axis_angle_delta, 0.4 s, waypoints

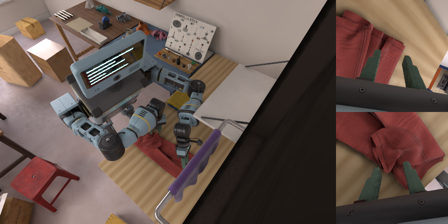R 357 66 878, 4 -21 -98, -42 -89 18, 40. L 618 62 858, 44 -29 -85, 39 -79 47, 40. Base. Camera 849 -224 1854, -45 37 -81, 67 74 -4

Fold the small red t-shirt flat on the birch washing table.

right position: 6.4 -7.4 1.5; rotation: 0.65 0.05 -0.76 25.9
left position: -1.1 0.7 1.1; rotation: -0.34 0.63 0.69 21.5
base: 0.0 0.0 0.0
